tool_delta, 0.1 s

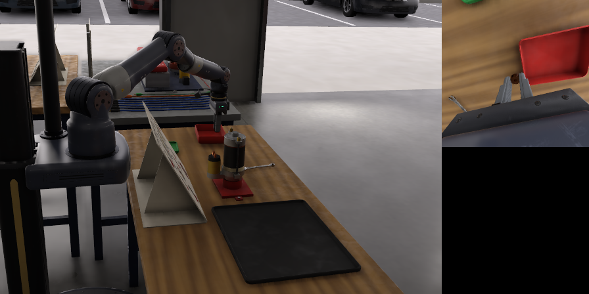R 15 701 2010, -1 100 -1, -25 1 97, 19. Base. Camera 783, 2 36 93, 100 -4 0

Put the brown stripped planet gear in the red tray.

R500499500500500500481 B499505499
